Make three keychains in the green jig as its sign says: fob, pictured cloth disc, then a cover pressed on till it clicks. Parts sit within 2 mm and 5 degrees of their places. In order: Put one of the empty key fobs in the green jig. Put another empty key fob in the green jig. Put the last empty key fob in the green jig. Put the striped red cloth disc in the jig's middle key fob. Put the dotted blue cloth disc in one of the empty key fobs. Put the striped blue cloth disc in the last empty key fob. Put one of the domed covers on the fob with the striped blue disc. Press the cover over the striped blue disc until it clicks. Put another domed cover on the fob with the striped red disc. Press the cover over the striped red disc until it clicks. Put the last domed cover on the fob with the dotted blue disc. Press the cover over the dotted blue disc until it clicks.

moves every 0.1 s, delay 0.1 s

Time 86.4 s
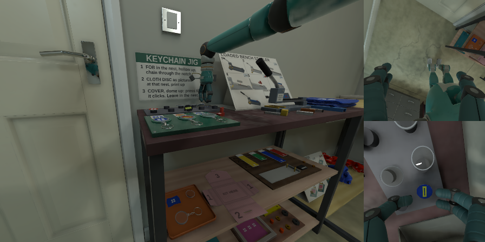C515 R530515405499600500488500599040t500471629i512528630m488528631e569452341 L412455233501600500570499571126t500575645i512426647m488426647e398421163 E454515

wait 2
R500504500500501500500
R500508500
R500512500500502500500
R500512500500502500500
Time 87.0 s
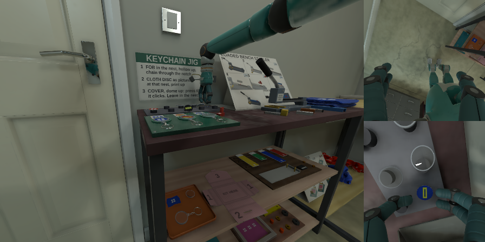C515 R530517405499600500488500599040t500471629i512528630m488528631e569452341 L412455233501600500570499571126t500575645i512426647m488426647e398421163 E454515

R500510500500502500500
R500508500500502500500
R501505500
hold
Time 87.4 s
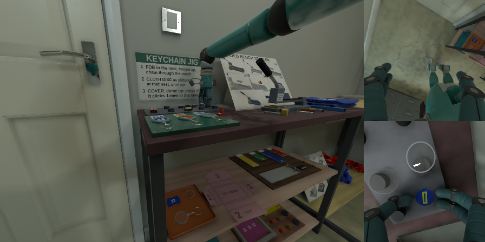C515 R530521405499600500492500600040t500471629i512528630m488528630e569453341 L412455233501600500570499571126t500575645i512426647m488426647e398421163 E454515

hold
R501501500t500505501i500496501m500496501
R501500500t500512501i500489501m500488501
Ri500489500
R500500500t500499500i500501500m500501500
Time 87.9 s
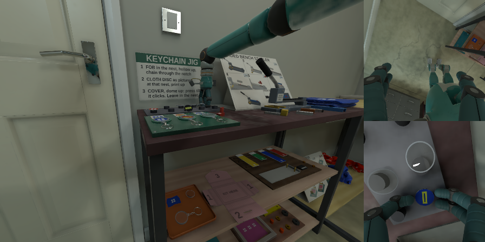C515 R530521405499600500492500600032t500475630i512524631m488525631e569453341 L412455233501600500570499571126t500575645i512426647m488426647e398421163 E454515

Rt500496499i500503499m500504499
Rt500498499i500501499m500502499
Ri500499500m500499500
hold
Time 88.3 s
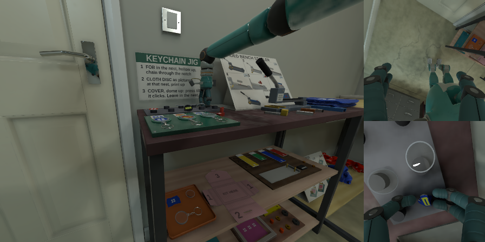C515 R530521405499600500492500600029t500476629i512522630m488523630e569453341 L412455233501600500570499571126t500575645i512426647m488426647e398421163 E454515

hold
Rt500505500i500495500m500495500
Rt500504501
Rt500504501m500495500
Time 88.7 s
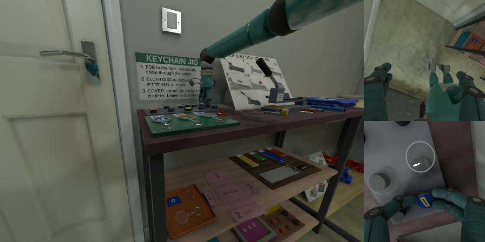C515 R530521405499600500492500600024t500479629i512520631m488521631e569453341 L412455233501600500570499571126t500575645i512426647m488426647e398421163 E454515

Rt500499500i500499500m500499500
Ri500501500
Rm500501500
Rt500501500i500499500m500499500
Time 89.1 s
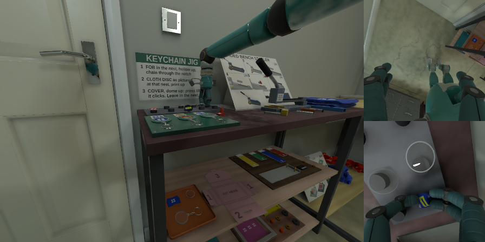C515 R530521405499600500492500600019t500481629i512517630m488517631e569453341 L412455233501600500570499571126t500575645i512426647m488426647e398421163 E454515

Rt500501500i500499500
Rt500503500
R500496500t500501500
R500492500
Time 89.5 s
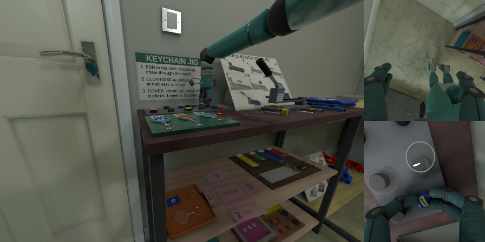C515 R530521405499600500492500600018t500481629i512517631m488517631e569453341 L412455233501600500570499571126t500575645i512426647m488426647e398421163 E454515

R500487500
R500483499
R499478493500499500500
R497476484500497500500
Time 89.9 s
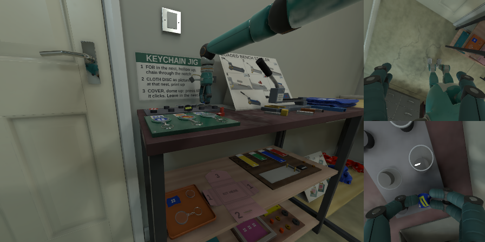C515 R531516405499600500492500600018t500481630i512517631m488517631e570452341 L412455233501600500570499571126t500575645i512426647m488426647e398421163 E454515

R496484470500495500500
R495495457500494500500
R494501450500493500500
R494502450499492500500
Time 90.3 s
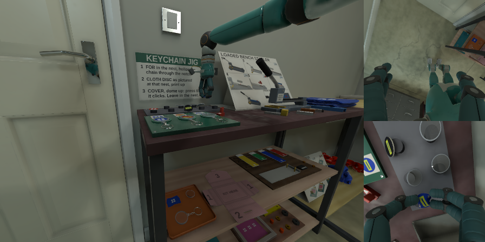C515 R529509393499600501485499599018t500481630i512517631m488517631e579448336 L412455233501600500570499571126t500575645i512426647m488426647e398421163 E454515

R494502450499492500500
R493502450499493500500
R494502450499493500500
R494502451499493500500
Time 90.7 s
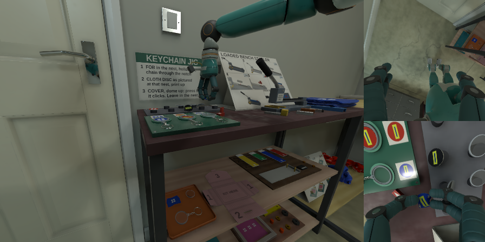C515 R526510371499600501474499597018t500481630i512517631m488517631e589446330 L412455233501600500570499571126t500575645i512426647m488426647e398421163 E454515

R494503455499493500500
R495506461499494500500
R496512473499496500500
R498516486
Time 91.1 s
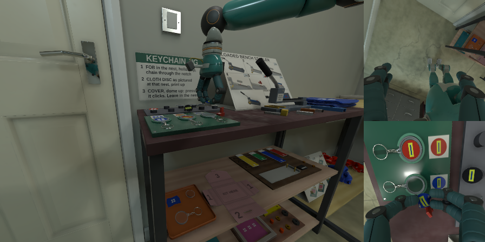C515 R524511352500600501465499594018t500481630i512517631m488517631e594445326 L412455233501600500570499571126t500575645i512426647m488426647e398421163 E454515

R499515495
R500511499
hold
hold
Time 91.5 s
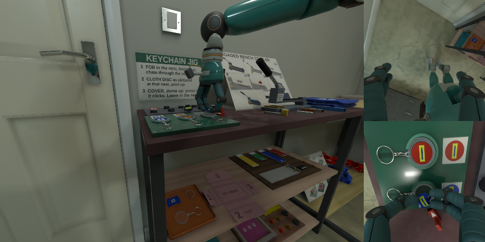C515 R523517348500600500464500593018t500481630i512517631m488517631e594445326 L412455233501600500570499571126t500575645i512426647m488426647e398421163 E454515

R500500500
R500500500500499500500
hold
hold
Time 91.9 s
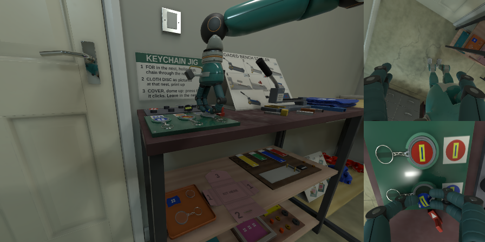C515 R523518348500600500463500593018t500481630i512517631m488517631e594445326 L412455233501600500570499571126t500575645i512426647m488426647e398421163 E454515

R500500500500504500500
R499500500500508500500
R499501500500510500500
R499501500500511500500
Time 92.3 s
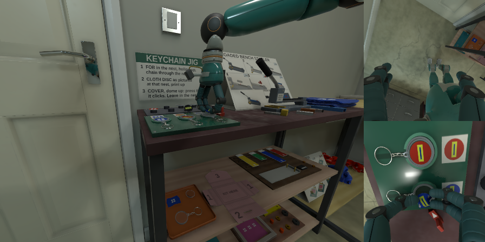C515 R523518348500600500468500595018t500481630i512517631m488517631e594445326 L412455233501600500570499571126t500575645i512426647m488426647e398421163 E454515

R499500501500512500500
R499500501500512500500
R499500500500511500500
R499500500500511500500
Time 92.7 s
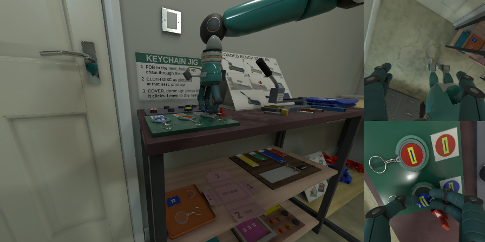C515 R523518348500600500485500599018t500481630i512517631m488517631e593445327 L412455233501600500570499571126t500575645i512426647m488426647e398421163 E454515

R499500500500511500500
R499501500500511500500
R499501500500509500500
R499502500500507500500
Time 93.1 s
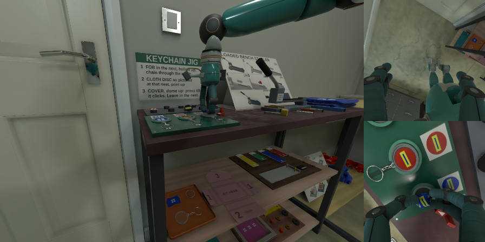C515 R523518348500600500501500600018t500481630i512517631m488517631e593446327 L412455233501600500570499571126t500575645i512426647m488426647e398421163 E454515

hold
hold
hold
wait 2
Rt500498500i500502500m500502500
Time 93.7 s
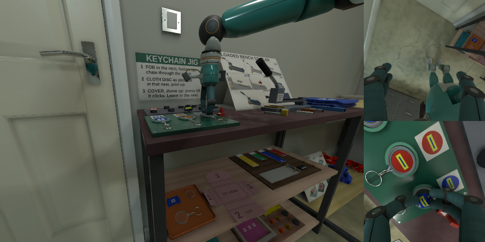C515 R522518348500600500507500600018t500481630i512517631m488517631e592446327 L412455233501600500570499571126t500575645i512426647m488426647e398421163 E454515

Rt500497500i500503500m500503500
Rt500495500i500505500m500505500
Rt500490500i500510500m500510500
Rt500489501i500511500m500511500
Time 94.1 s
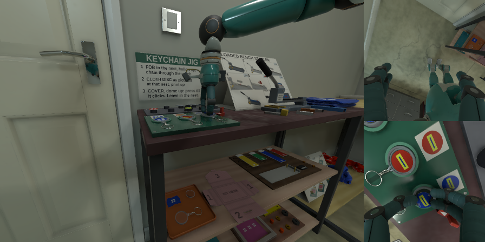C515 R522518348500600500507500600024t500479630i512519631m488520631e592446327 L412455233501600500570499571126t500575645i512426647m488426647e398421163 E454515

Rt500492501
hold
hold
Rt500500499
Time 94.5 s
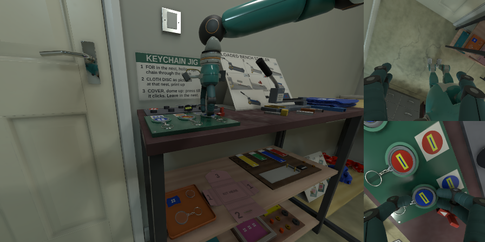C515 R522518348500600500507500600044t500468630i512530631m488530631e592446327 L412455233501600500570499571126t500575645i512426647m488426647e398421163 E454515

hold
hold
hold
hold
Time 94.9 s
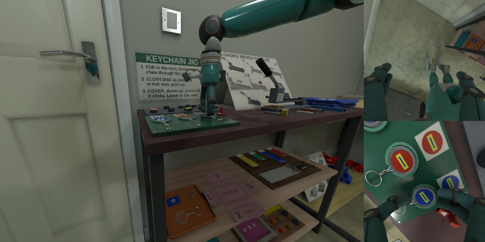C515 R522518348500600500507500600045t500468629i512530631m488530631e592446327 L412455233501600500570499571126t500575645i512426647m488426647e398421163 E454515

hold
hold
hold
hold
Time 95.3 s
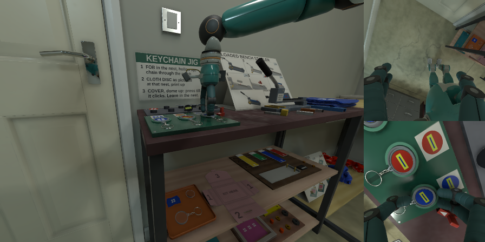C515 R522518348500600500507500600045t500468629i512530631m488530631e592446327 L412455233501600500570499571126t500575645i512426647m488426647e398421163 E454515

hold
R500496502500497500500
R499493505500492500500
R498495511500482501500
R497500515500474500500
